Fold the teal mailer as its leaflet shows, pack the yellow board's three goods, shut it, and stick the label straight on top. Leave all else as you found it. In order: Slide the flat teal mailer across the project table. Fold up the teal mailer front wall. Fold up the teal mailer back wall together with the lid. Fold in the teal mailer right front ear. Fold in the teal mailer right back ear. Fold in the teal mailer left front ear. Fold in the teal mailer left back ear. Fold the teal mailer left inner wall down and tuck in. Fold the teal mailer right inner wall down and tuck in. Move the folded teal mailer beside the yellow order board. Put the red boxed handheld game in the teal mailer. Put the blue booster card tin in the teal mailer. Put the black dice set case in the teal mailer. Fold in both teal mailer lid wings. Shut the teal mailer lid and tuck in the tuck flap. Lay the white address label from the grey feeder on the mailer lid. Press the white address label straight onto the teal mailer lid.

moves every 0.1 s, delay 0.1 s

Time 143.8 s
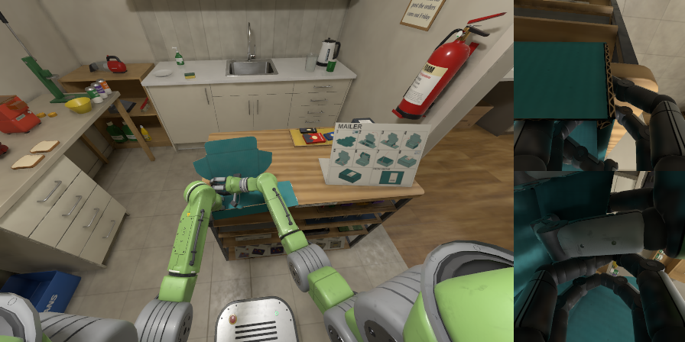C548 R456653363408535517462411475000t518507634i518510648m482506644r482497643e542631281 L458668349494592540401500484002t519511643i518493640m482493642r482512644e456624248 E494548

hold
Rt501482513i500494499m500501502r500496504
R499505497t501484513m500499503r500499504
Rt501486511m500498501
Rt501489509 L501503499502501500500i500530481m500530479
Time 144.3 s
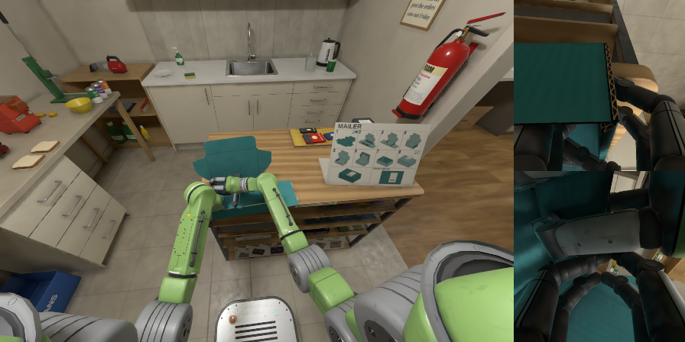C548 R456652363408535517462411475000t518506638i518512650m482508648r482495647e541631281 L458668349494592540401500484002t519511643i518493639m482494642r482512644e456624249 E494548

Ri500488495m500493497r500505498
Rt501500501i500468482m500474485r500523486
Rt501510494i500453466m500458470r500538472
Rt501515489i500446455m500453461r500544462 L501503500
R499506498i500447455
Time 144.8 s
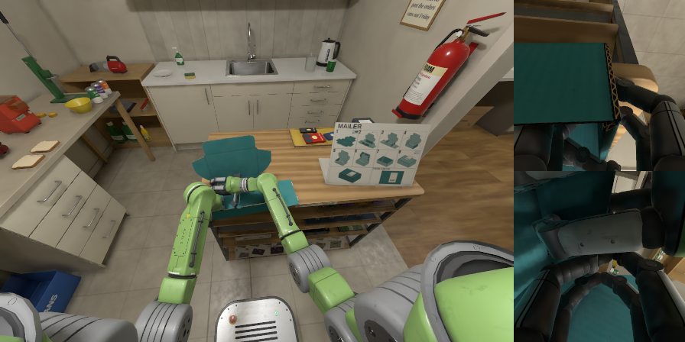C548 R456652363408535517461411475000t518508637i518512650m482506647r482497646e542631281 L458668349494591540401500484002t519511643i518493639m482494642r482512644e456624248 E494548

R501507498 L501504500
R503508498r500542464 L501505500
R504510498
R504511498 L501506500
hold
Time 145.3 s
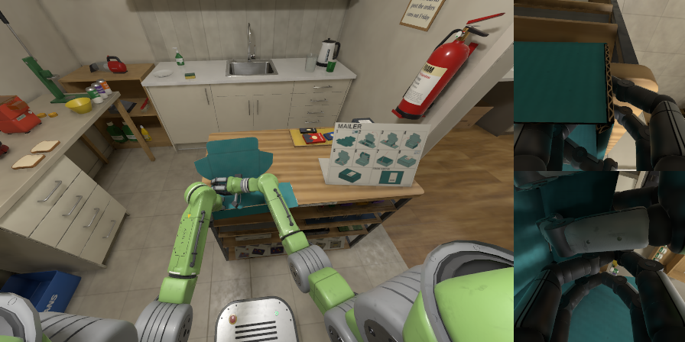C548 R457653364408535517462411475000t518509636i518512650m482506647r482498645e542632281 L458668349493591540401499485002t518511643i518493639m482493642r482512644e456624249 E494548

R502510497 L500506500
Rt501512492
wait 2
Lt500481490i500525487m500525484r500470481
L500507500t500487494i500517493m500517490r500477487
Lt500492497i500511497m500510495r500484492
Lt500495499i500507499m500506497r500488494
Lt500497500i500504501m500504498r500491496
Lt500498500i500502502m500502499r500493497
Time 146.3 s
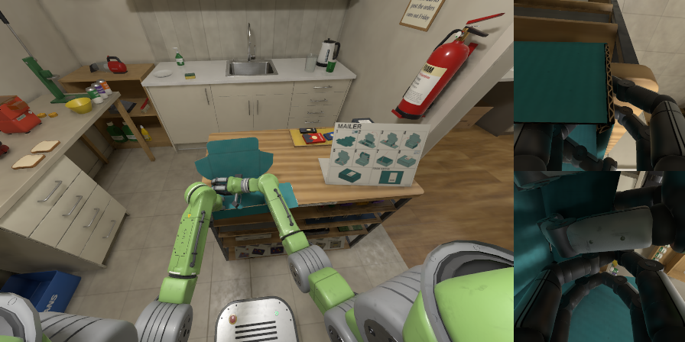C548 R457653364408535518462411475000t518509636i518512650m482506647r482498645e542632281 L458668349494591541401500485003t518512643i518493640m482492643r482513645e456624249 E494548

Lt500499500i500501502m500501499r500494497
Lt500500501i500500503m500500499r500495498
Li500499503r500496498
Lt500500501i500498503m500499500
Lm500499501
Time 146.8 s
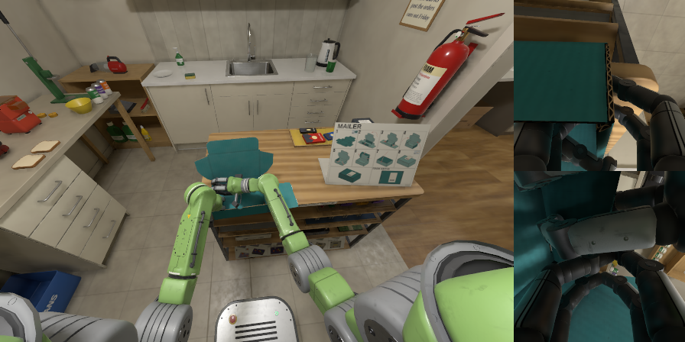C548 R457653364408535518462411475000t518509636i518512650m482506647r482498645e542632281 L458668349494591541401500485004t519513643i518492640m482490643r482514645e456624249 E494548

Ri500447459m500454462r500541465 Lr500497499
R501510497t501504498i500457469m500464474r500532477 Lt500501501i500498503
R500511497t501489506i500480488m500487492r500509494
Rt501478510i500499496m500505499r500491501
R500513497t501475511i500501497m500507500r500489502 Li500497503
Rt501471512r500490502
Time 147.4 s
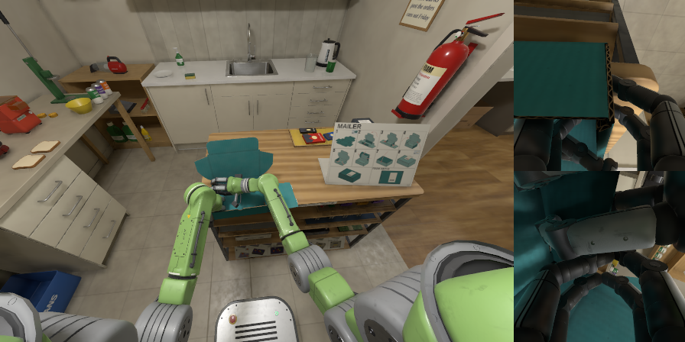C548 R457653364408534517462411475000t518508636i518515648m482510646r482495644e542632282 L458668350494591541401500485005t519513644i518493640m482490644r482514645e456624249 E494548

Rt501467513r500490502
Rt501463514r500489503
Rt501459514r500489503
Rt501456514r500490503
Rt502452513r500490503
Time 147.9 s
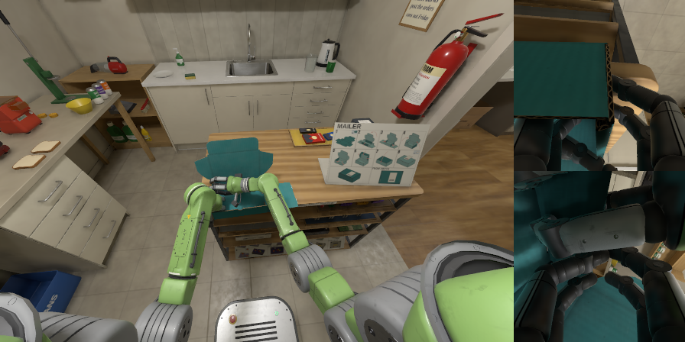C548 R457652364407534517463410475000t518502638i518514647m482514647r482488645e542632282 L458668350494591542401500485005t519513644i518492640m482490644r482514645e456624249 E494548

Rt502450513
R500520499t502451512r500492503
Rt501451512
Rt501451511r500495502
Rt501451511r500496502
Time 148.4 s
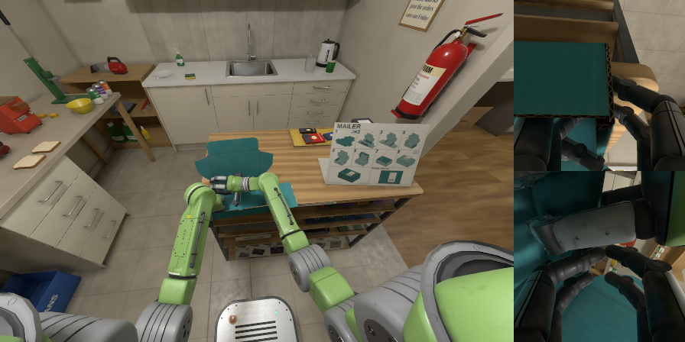C548 R457651364407533517463410475000t519499641i518514647m482514647r482483647e541631283 L458668350494591542401500485005t519514644i518492640m482490644r482514645e456624249 E494548

Rr500497502
Rr500498501
Rr500499501 Lt500496499i500502501m500505498r500492497
L499508502t500490496i500511496m500514493r500482492
Rr500500501 L499507503t500487494i500515494m500517491r500478489
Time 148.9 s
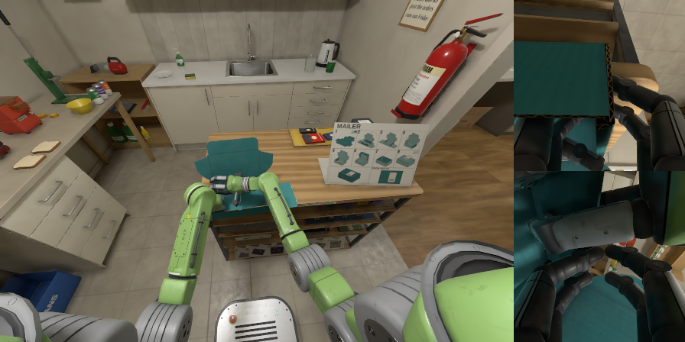C548 R457651364407533517463410476000t519499641i518514647m482514647r482483648e541631283 L458668350494591542401500485005t519513644i518493640m482492643r482513645e456624250 E494548

Rr500501500 Lt500487494m500514493
Li500515493
Rr500501499
Lr500480490
Rr500502499
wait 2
